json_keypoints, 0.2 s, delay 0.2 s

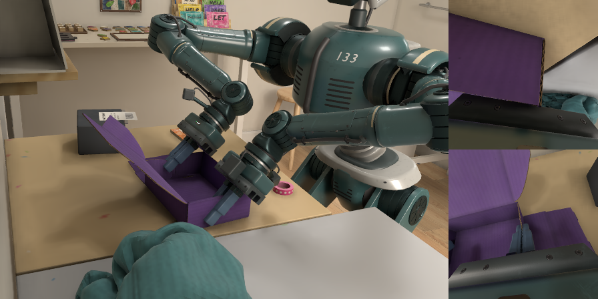R 479 -79 839, 76 -9 -64, -12 -99 0, 1. L 508 116 822, 70 -8 -71, 11 99 0, 6. Base. Camera 964 718 1275, -57 -72 -39, -80 60 7
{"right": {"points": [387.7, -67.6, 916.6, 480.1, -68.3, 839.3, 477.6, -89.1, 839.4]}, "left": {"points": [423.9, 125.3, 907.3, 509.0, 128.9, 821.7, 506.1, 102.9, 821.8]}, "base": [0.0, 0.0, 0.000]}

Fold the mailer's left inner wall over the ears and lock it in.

{"right": {"points": [387.0, -55.7, 915.3, 478.5, -64.9, 836.4, 469.3, -97.5, 836.8]}, "left": {"points": [446.0, 126.4, 904.5, 532.4, 113.7, 821.6, 527.2, 94.4, 821.6]}, "base": [0.2, 0.2, 0.000]}
